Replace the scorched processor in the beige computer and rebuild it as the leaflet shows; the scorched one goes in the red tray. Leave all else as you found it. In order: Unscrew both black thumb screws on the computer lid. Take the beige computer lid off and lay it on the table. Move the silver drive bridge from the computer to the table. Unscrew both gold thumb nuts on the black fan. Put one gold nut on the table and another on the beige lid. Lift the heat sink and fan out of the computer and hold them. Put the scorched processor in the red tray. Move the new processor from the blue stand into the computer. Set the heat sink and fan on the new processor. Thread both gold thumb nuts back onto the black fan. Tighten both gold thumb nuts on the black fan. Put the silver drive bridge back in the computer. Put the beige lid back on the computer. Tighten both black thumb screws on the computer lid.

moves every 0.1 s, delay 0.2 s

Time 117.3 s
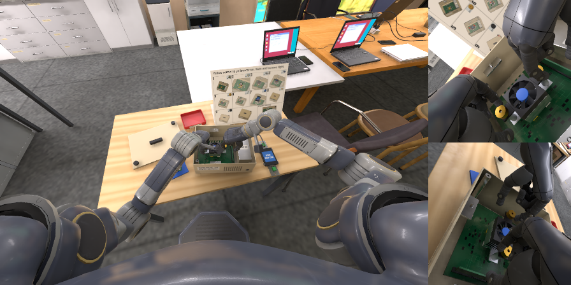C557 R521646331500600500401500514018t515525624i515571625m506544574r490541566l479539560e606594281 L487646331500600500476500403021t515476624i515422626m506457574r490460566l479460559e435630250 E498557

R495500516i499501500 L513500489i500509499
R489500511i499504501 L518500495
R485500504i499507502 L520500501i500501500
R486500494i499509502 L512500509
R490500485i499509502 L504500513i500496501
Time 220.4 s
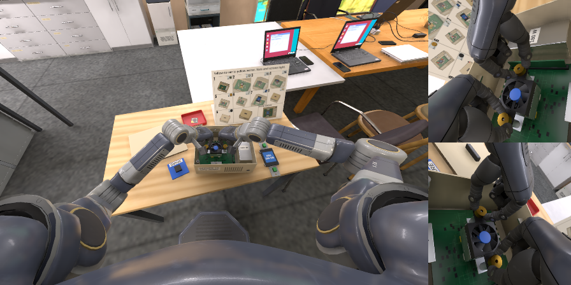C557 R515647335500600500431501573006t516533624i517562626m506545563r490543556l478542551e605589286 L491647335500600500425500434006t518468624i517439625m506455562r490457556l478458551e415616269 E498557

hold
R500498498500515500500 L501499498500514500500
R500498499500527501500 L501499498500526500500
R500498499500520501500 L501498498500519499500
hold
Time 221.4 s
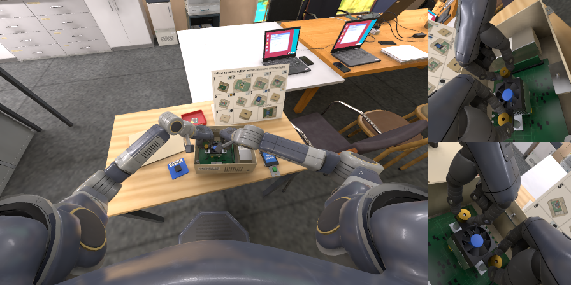C557 R514647335500600500455500589006t515532624i517561626m506545563r490543556l478542551e601597284 L491647335500600500409500459006t519468624i517439625m506455562r490457556l478458551e413612273 E498557

R500498499500527499500 L501499497500526500500t501479492
R500498498501520500500 L501498498500520500500
hold
R500498498500501500500t507522492
R500498499
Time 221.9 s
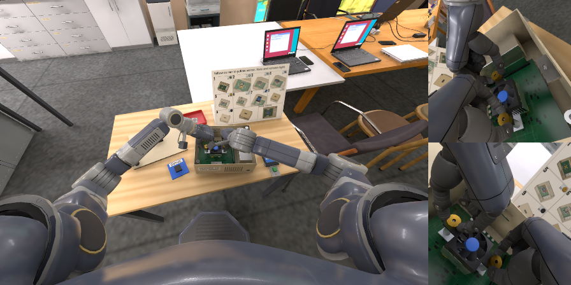C557 R515647335500600500480500598006t516532624i517561626m506545563r490543556l478542551e596603284 L492647335500600500401500484006t518468624i517439625m506455562r490457556l478458551e413608279 E498557

hold
Rt505517494i501484494 Lt500484494i501516494
Rt502506498i500494498 L501499497t500494499i500505499
R500499499t500499500i500501500 L500500497t500501500i500499500
Rt500498500i501502500 L500499498t501502500i501498500
R500498498t501497500i501503500 Lt501503500i501497500
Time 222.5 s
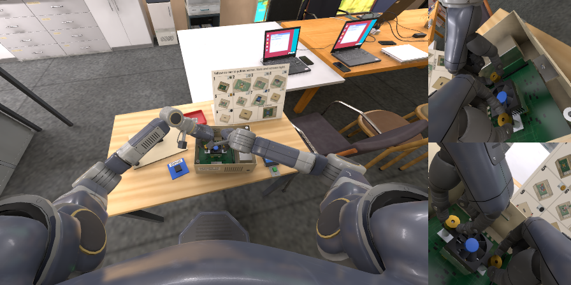C557 R514647335500600500479500598007t515531624i516562626m506545563r490543556l478542551e595603285 L492647335500600500401500484007t517469624i516438625m506455562r490457556l478458551e413609279 E498557

Rt500496500i500504500 Lt501504500i501496500
Rt500495500i499506500m500499505r500498504l501498503 Lt499504500i500495500m500501505r500500503l500500503
Ri499504500m500498507r500499504l501497504 Lt498503500i499496500m500502507r500501504l500501503
Ri499502500m500499509r500498507l500498504 Lt497502500i498498500m500501508r500502507l501502506
Ri499500500m500500506 Lm500500506r500501504
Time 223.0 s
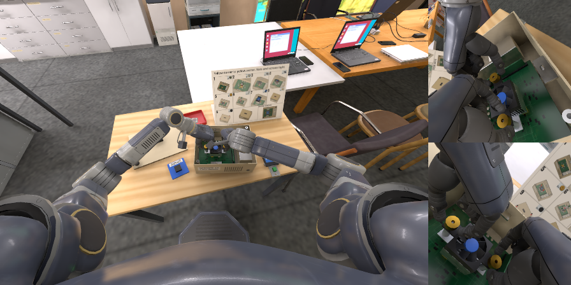C557 R514646335500600500479500598015t515526624i516568626m506544565r490542558l478541552e595603285 L492647335500600500401500484015t518474624i517433625m506456565r490458557l478458552e413609279 E498557

Rm500500502r500500504l501498503 Lm500500505r500499504l500500503
R500500499m500500502r500500502l501499503 Lm500500502r500500502l500500502
Rr500500502 L500499499m500500502r500500502l500500502
Ll501501502
R500500499m500501501r500500502l500500501 Lr500501501
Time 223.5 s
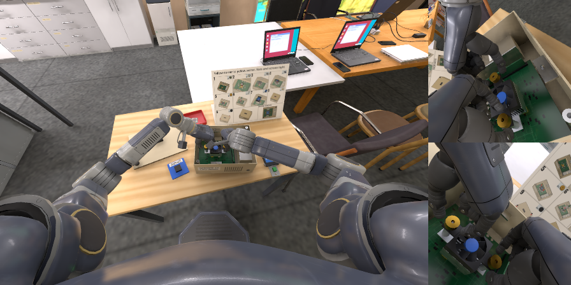C557 R514647335500600500479500598017t515525624i515569626m506543573r490541564l479538557e595603285 L492647335500600500401500484016t516475624i515431625m506457573r490459564l478460558e413609279 E498557

Rl500500501 Lr500501501
Rl500500501
R500499500500489500500 L500500499500489500500
R500500499500469500500e524475501 L500500499500469500500
R501500498500458500500 L500499498500458500500
R501499498500457500500 L501498498500457500500
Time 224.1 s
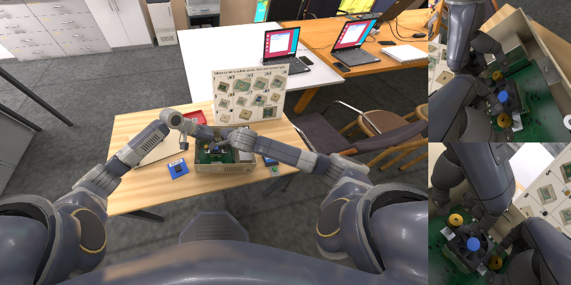C557 R514647335500600500459501591017t515525624i515569626m506544574r490541566l479539559e600598285 L492647335500600500407500462016t515475624i515431625m506457574r490460566l479461560e413612275 E498557

R501499499500459501500 L501499499500460500500
R500499500500463501500 L500500500500463500500e518514489
R500499501500466500500 L499500500500465500500
R500499501500466500500 L499499499500466501500
R499499499500464501500 L500499499500464501500
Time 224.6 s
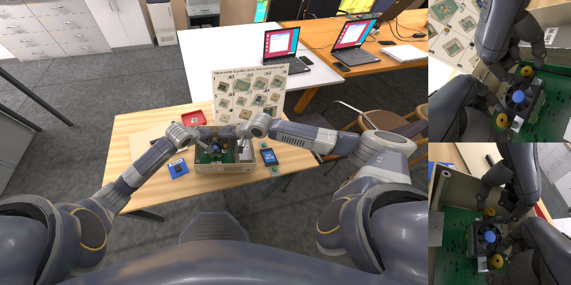C557 R515647336501600500408501539017t515525624i515569626m506544574r490541566l479539559e606578292 L492646335501600500457500410016t515475624i515431625m506457574r490460566l479461560e421621266 E498557

R499499498500462501500 L500500500500462501500
R499499498500472501500 L500500500501473501500e515499512
R499499499500488501500 L500499499501489500500
L499499499
R499499498 L499499499500500500500
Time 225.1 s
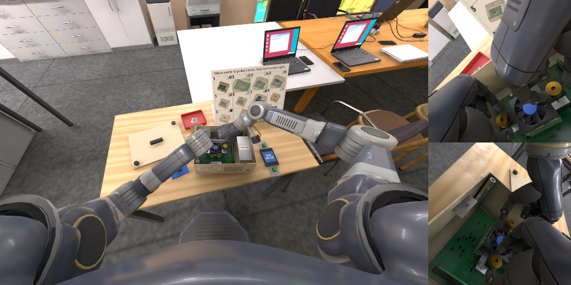C557 R514647335499600500401499488017t515525624i515569626m506544574r490541566l479539559e600582295 L492646335500600500508500400016t515475624i515431625m506457574r490460566l479461560e430623269 E498557

Rt500502500i500497500 Lt500499500i500502500
Rt500505500i500494500 L499500499t500495500i500505500
R500501499 L499501499
Rt499504500i500494500 Li500505500
R499499498t499504500i500495500 Lt499496500i500505500
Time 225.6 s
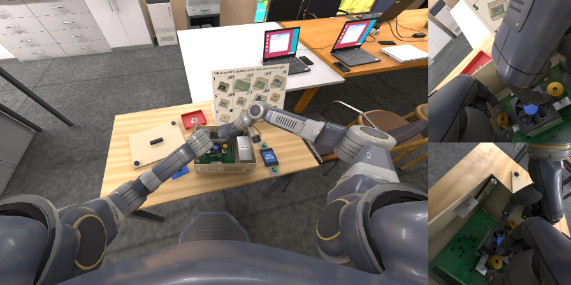C557 R514647335499600500401499488011t515528624i515565626m506544574r490541566l479539559e600582296 L491646335500600500508500400011t516472624i516435626m506457574r490460566l479461560e430623269 E498557

R500498499t500504500i500498500 Li499501500
Rt501505499i501493498r500500499 Lt500496500
R500499499500507499500t502513496i503484495m500500497r500500497l500501498 L500499499500507500500t500495499i501509498
R499499499500517499500t502520493i504477491l501501497 L499499499500517500500t501487496i503518495m500500497r500500498l500500498
R500499499500526500500t502521492i504477490m500500497r500500497e512491493 L499500499500526500500t502481493i504523491r500500497l501500497
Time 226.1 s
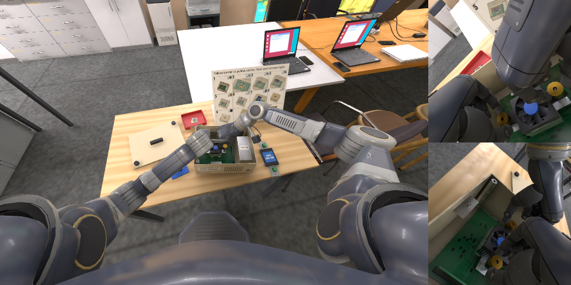C557 R514647335500600500400500492007t515531624i515562626m506544574r490541565l478539559e601582295 L491646335500600500503500400008t515469625i515436626m506456574r490460566l479461560e430623268 E498557

R501499499500532500500t503522492i504477491m500500497r500500497l501501498e513495490 L500500499500532500500t500485494i503518493m500500497
R501499501501534500500t502516495i502482494m500500497r500500497l501500498e510502489 L499499499500534500500t500483493i504520492m500500497r500500497l501499497
R501499501501533500500t503517494i501480492m500500497r500500497l500500498 L499499499500532500500t499481493i504521492m500500497r500500497
R500499501500523500500t504515495i497483493m500500497r500500497l500500498 L499499499500523499500t498480493i504523491m500500497l500500498e483489505
R502499503501511500500t507517495i501482493m500500497l500500498 L499499499500510499500m500500497r500499497l500500498
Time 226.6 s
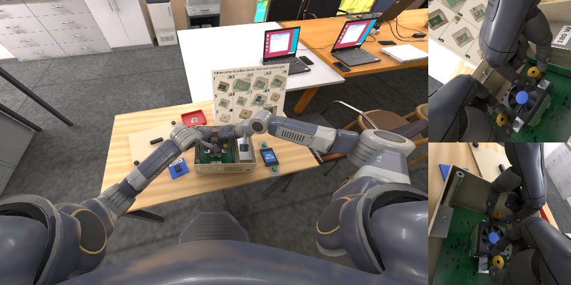C557 R514647334500600499412500547004t512533624i518559626m507544568r490541561l479540555e606581291 L491646335499600500449500414005t518468624i516438625m507456569r490460561l479460556e420620266 E498557

Rt508519494i501482493m500500497r500501497l500501498 L500499500m500500497l500500498
R503499503t508520493m500500497l500501498 Lm500500497r500499497l500499498
Rt508518494i501483493
Rt508516495i501485494m500501498r499501498l500501499 Lm500499497r500499498l500499498
Rt502511496i501487495 L499499499500504500500
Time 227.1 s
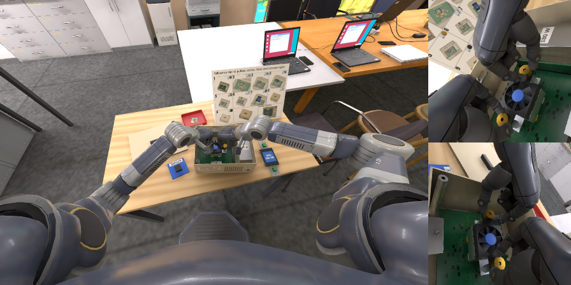C557 R513647334499600500416499555000t518536623i517557625m507544564r490541557l479541552e607582290 L492646335500600500442500419005t517467624i515439625m507456565r490459558l478460553e418619267 E498557

Rt497507498i500489496 L500499499500516500500
Rr500501499 L500499499500525500500t497481493r500499499l500499499
Ri501489496 L500499500500518500500
Rt497506498i501490497 L500499500
Rt497505498i501492497 L500499499
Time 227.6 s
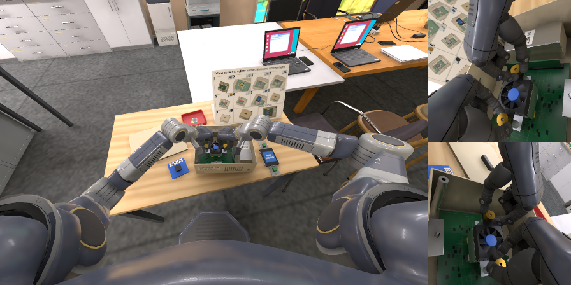C557 R513647334499600500416499555000t520536623i516557625m507545563r490543556l478542551e607582290 L492646335500600500423500436005t518467624i515438625m507455563r490458556l478458551e414615270 E498557

Rt497503499i501494498
R505499504t496500500i500496499r500500501 L500499499500504500500
Rm500500501l500500501 L500499499500516500500
Rt496503499i500493498 L500499499500525500500
Rt496502499i501494498 L500499500500518500500
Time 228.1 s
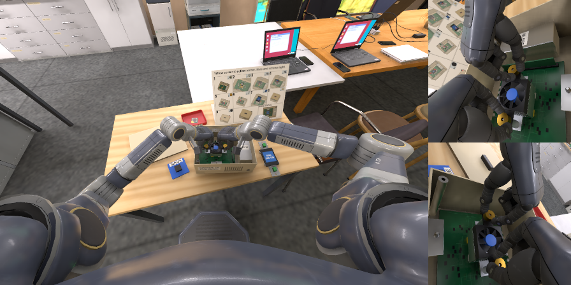C557 R513647334499600500416499555002t519535624i516558626m507545563r490543556l478542551e607582290 L492646335500600500417500445005t517467624i515438625m507455563r490457556l478458551e413614272 E498557

Rt496501499i500495498m500500501r500500501
Rt496500500i500497499m500499502r500499502l501499501
Rt496501500i500496499m500499503l501499502
Rt496506499i501491497 L500499499500504500500
Rt497510497i501488495m500501500r500500499l501500500 L500500499500517500500t496481493
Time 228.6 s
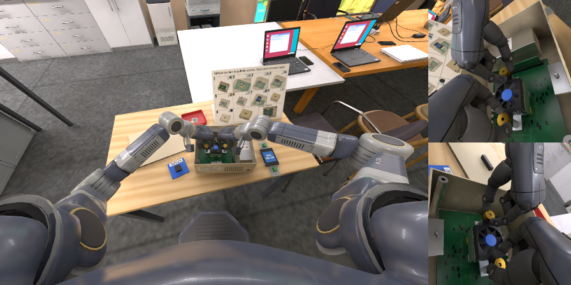C557 R513647334499600500416499555003t518534624i516559626m507544565r490542558l478541553e607582290 L491646335500600500409500458005t517467624i515438625m507455563r490457556l478458551e412611275 E498557

Rt497507497i501490496m500501498r500501498l500501498 L501499499500525500500
Rt497504499i501493498 L501499499500518500500e499488515
Rt497502499i501495498
Rt497508498i501491497
Rt497509497i501489496m500500499
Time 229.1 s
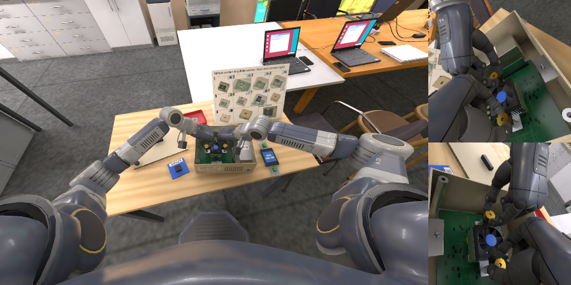C557 R513646334499600500416499555002t518534624i517558625m507545564r490543557l478542552e607582290 L492646335500600500401500484005t517467624i515438625m507455563r490457556l478458551e412607280 E498557

Rt498506498i501492497 Lt497487495i503517494
Rt499501500i500498500 L500500499t499496499i501505499
R504500504t500498500i500501500m500500501 Lt500501500i500499500
Rt500497500i500503500m500500501 Lt500502500i500498500
R504499503500497499500t499496500i499503500 Lt500503500i500497500
R504500502500484499500t498495500i499504499 Lt500504500i500496500m500500501
R502500500500472499500t497492500i499507499m500499505r500498503l501498503 Lt499506500i500495499m500500502r500503503l500501501
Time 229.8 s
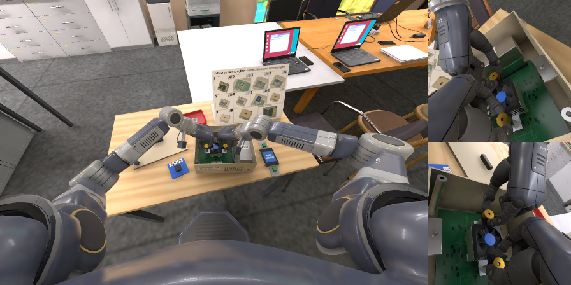C557 R514646335500600500416500554008t519531624i517563626m507545564r490543557l478542552e607581290 L491646335501600500401500484009t517470624i515435626m507455563r490457556l478458551e411607280 E498557

R501500499500466499500t497493500i499507499m500500504r500497504l500499503 Lm500501507r500502506l501502505
R499499499500462500500t498497501i499506500m500500506r500498507l500498506 Lt499503501i500498500m500501509r500501505l500502504
R498498498500464501500t499500500i499501500m499500505l500499504 L500499499t499501500m500501508r500500503l501501506
R498498498500478501500m499499505l501499504 Lm500500502r500500502
Ri500498500r500500502 Lt499500500i500501500m499500502r500500502l501501504
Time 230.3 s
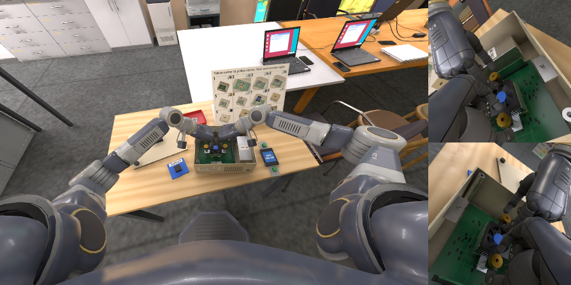C557 R514646335500600500400500495019t516524625i515571625m507544571r490540563l478539557e601581295 L491646335500600500401500484017t516476624i515430625m507457572r490459561l478460555e411607280 E498557

Rm500500502r500500502 Lm499500502r500500502l500500502
R501500499500500500500l500500501 Lr500500502
L500499499r500500502l500500501
Lr500500502
Rt500503500i500496500
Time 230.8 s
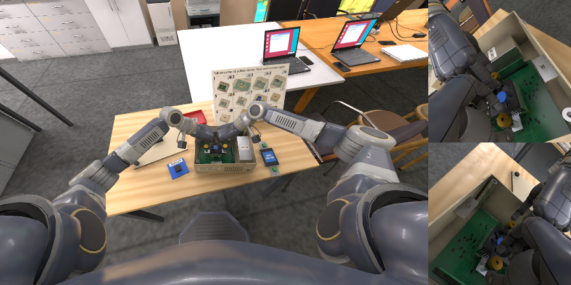C557 R514646335500600500401500488017t516525624i515569625m506544574r490540566l479539559e600582296 L491646335500600500401500484017t515476624i515431626m506457574r490460565l478461559e411607280 E498557

R500500500t499507500i500492500
R501500501t500505499i501495499m500500499r500500499
Rt500501500i500498500m500500501r499500500
Rt500502500m500500501r500500501
R500499499i499502501
R500499499500502500500r501500500
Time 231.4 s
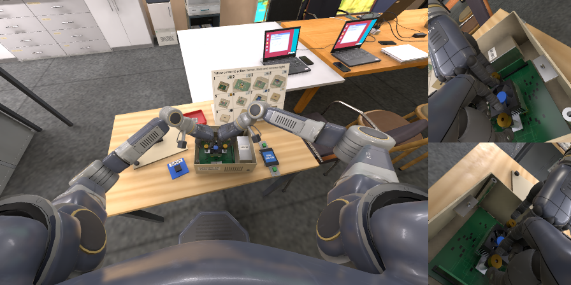C557 R514647336500600500401500488009t515530624i516565625m506544575r490540566l478539559e600582296 L491646335500600500401500484017t515476624i515431626m506457574r490460566l479461560e411607280 E498557

R500499499500511500500t500503500
R500499499500521500500t500507498i501490497m500500498r500500498l500500499e511493493
R500499499500528500500t502516495i503481494m500500497r500500497l501500497
R500499498500528500500t502518494i503479493m500500497
R499499498500517500500t503515495i502484495m500500497r500500497
Rt505518494i503482494m500500497r500500497l501500497
